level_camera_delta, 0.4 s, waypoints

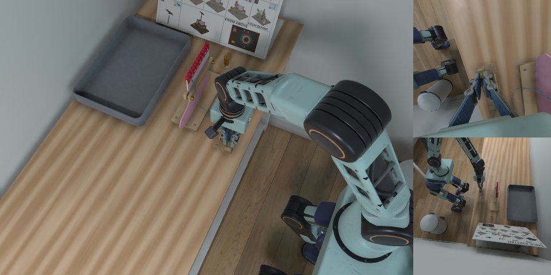R 42 993 488, 0 100 0, -91 0 42, 8. Base. Camera 1825, -2 89 45, 100 3 0

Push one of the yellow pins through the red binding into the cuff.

R486425523503494544492 B500500500
